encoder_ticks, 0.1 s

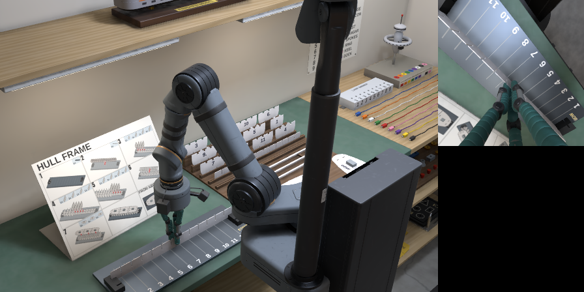R joints -57 40 29 138 -6 16 -76, 392 200 46, 0 -1 -100, -100 0 0, 5. Torso joints 809. Base. Camera -615 911 1125, 64 -56 -53, -65 -76 1
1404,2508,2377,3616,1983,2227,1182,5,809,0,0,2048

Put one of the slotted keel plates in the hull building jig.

1402,2511,2391,3618,1987,2208,1188,0,809,0,0,2048
